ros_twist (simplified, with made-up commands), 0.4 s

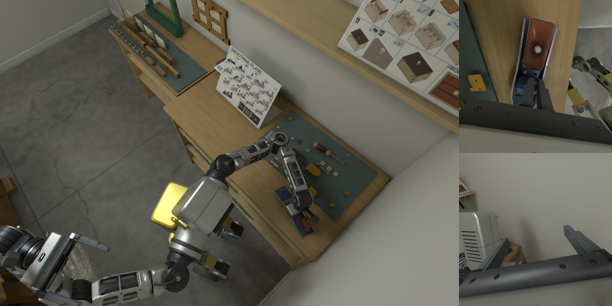R -39 -273 683, 97 6 -24, 8 -99 7, 110. L 401 225 73, 0 0 -100, -67 -75 0, 8. Base. Camera 314 -164 1321, -23 41 -88, 93 37 -7

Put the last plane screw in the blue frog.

right_twist: {linear: {x: 0.000, y: 0.000, z: 0.000}, angular: {x: 0.00, y: 0.00, z: 0.00}}
right_gripper: {position: 0.110}
left_twist: {linear: {x: -0.003, y: 0.000, z: -0.018}, angular: {x: 0.00, y: 0.00, z: 0.00}}
left_gripper: {position: 0.000}
cmd_vel: {linear: {x: 0.000, y: 0.000}, angular: {z: 0.000}}
